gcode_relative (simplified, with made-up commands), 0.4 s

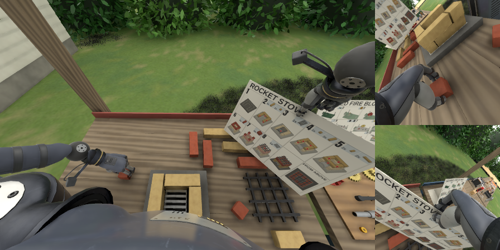R 481 -297 1159, -1 0 -100, 77 -64 -1, 0, tips 15 39 123, 23 51 126, 5 51 125, -10 43 56, -22 42 51. L 238 355 837, 0 0 -100, -14 99 0, 42, tips 15 -19 124, 24 -76 125, 6 -76 125, -10 -43 56, -22 -42 51. Base. Camera 123 15 1465, 59 12 -80, 21 -98 0

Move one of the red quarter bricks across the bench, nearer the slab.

T2 G91 G1 X-0.2 Y-0.1 Z-4.3 A0.0 B0.0 C0.0 S46.5
T2 M100 (thumb) -3.3 38.1 11.6
T2 M100 (index) 2.6 -21.7 4.0
T2 M100 (middle) 1.2 -21.4 5.9
